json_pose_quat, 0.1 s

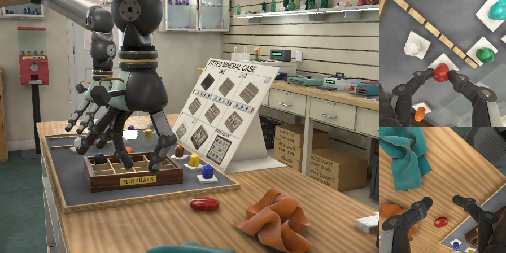R 408 -339 144, 1 0 -100, -63 78 -1, 32, tips 0 -26 145, 23 103 129, 0 24 147, -23 103 129. L 455 262 65, -7 -5 -100, 82 57 -9, 19, tips 0 16 144, 23 -103 129, 0 -20 149, -23 -103 129. Base. Camera 230 -982 345, 37 90 -21, 93 -38 1
{"right": {"position": [0.408, -0.339, 0.144], "rotation": [0.003, -0.334, 0.943, -0.004], "gripper": 0.032, "thumb": [0.000, -0.026, 0.145], "index": [0.023, 0.103, 0.129], "middle": [0.000, 0.024, 0.147], "ring": [-0.023, 0.103, 0.129]}, "left": {"position": [0.455, 0.262, 0.065], "rotation": [0.021, -0.465, -0.884, 0.038], "gripper": 0.019, "thumb": [0.000, 0.016, 0.144], "index": [0.023, -0.103, 0.129], "middle": [0.000, -0.020, 0.149], "ring": [-0.023, -0.103, 0.129]}, "base": [0.000, 0.000, 0.000]}

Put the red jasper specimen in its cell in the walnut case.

{"left": {"position": [0.456, 0.240, 0.096], "rotation": [0.023, -0.523, -0.851, 0.037], "gripper": 0.004, "thumb": [0.000, 0.003, 0.139], "index": [0.023, -0.102, 0.129], "middle": [0.000, -0.001, 0.143]}}
